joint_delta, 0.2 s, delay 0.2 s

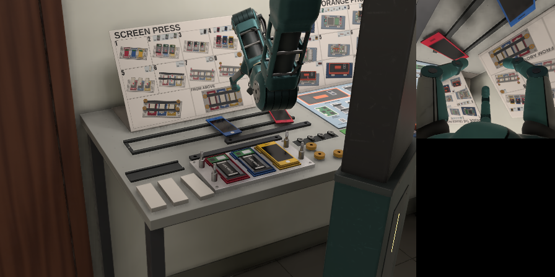R joints 46 11 105 -27 -112 -36, 352 -360 981, 38 -49 -78, 87 -9 48, 74, tips 0 -46 152, 39 23 152, -39 23 152. Torso joints 802. Base. Camera -327 1005 1596, 46 -76 -46, -85 -52 1

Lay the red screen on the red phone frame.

R587500485737497796501t500499500i501501500m499500500 B500500500
